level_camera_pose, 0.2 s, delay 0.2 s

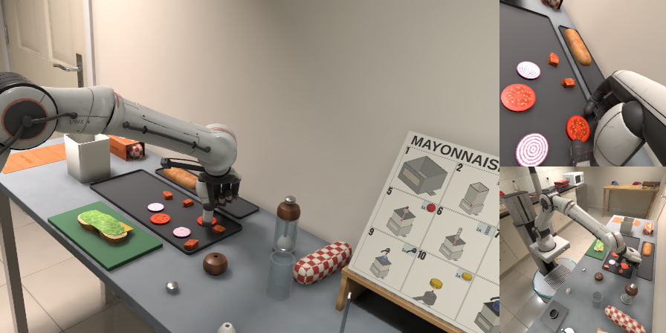R -61 615 1048, 0 100 0, 1 0 100, 32, tips 22 29 160, 22 104 161, 9 61 105, -14 57 94, -30 55 85. Base. Camera 632, 3 40 92, 100 -8 0
R485654512500600500501500600032t500500500i500500500m500500500r500500500l500500500 B500500500

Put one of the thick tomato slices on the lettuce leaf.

R484658512500600500501500600032
